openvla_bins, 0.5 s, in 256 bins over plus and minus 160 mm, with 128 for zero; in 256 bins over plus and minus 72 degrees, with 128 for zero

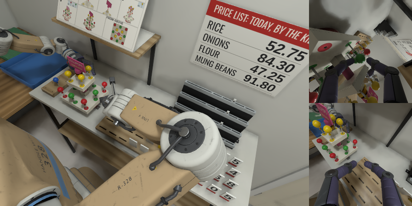R -166 -26 701, -28 -19 94, 96 -13 25, 17, tips 0 -17 146, 0 17 146. L -334 -139 888, 70 71 -8, 70 -71 -10, 29, tips 0 23 146, 0 -23 147. Base. Camera 1617, 12 -62 -77

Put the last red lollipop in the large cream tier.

128 128 128 128 128 128 35 128 128 128 128 128 128 82 93 136 122 105 109 71 128 128 128 128 128 128 128 128 128
